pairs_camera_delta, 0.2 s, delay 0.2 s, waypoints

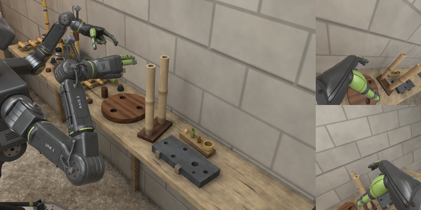R -145 -146 1196, 16 -6 99, 97 -20 -17, 96, tips 15 -12 123, 23 106 124, 6 106 125, -10 40 66, -21 39 60. L -251 -289 1613, 51 83 -22, -76 31 -57, 96, tips 15 12 123, 23 -106 124, 6 -106 125, -10 -40 66, -21 -39 60. Base. Camera 971, 4 -85 -53

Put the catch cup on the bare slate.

R: position x=+0 y=+0 z=+0 rotation rx=+0.0 ry=+0.0 rz=+0.0 thumb thumb_x=+0 thumb_y=+0 thumb_z=+0 index index_x=-1 index_y=+0 index_z=+0 middle middle_x=-1 middle_y=+0 middle_z=+0 ring ring_x=+0 ring_y=+0 ring_z=+0 little little_x=+1 little_y=-1 little_z=+1 | L: position x=+0 y=+0 z=+0 rotation rx=+0.0 ry=+0.1 rz=-0.1 thumb thumb_x=+0 thumb_y=+0 thumb_z=+0 index index_x=-1 index_y=+0 index_z=+0 middle middle_x=+0 middle_y=+0 middle_z=+0 ring ring_x=+0 ring_y=+0 ring_z=+0 little little_x=+1 little_y=+1 little_z=+1 | base forward=+35 left=-88 turn_left=+0.3
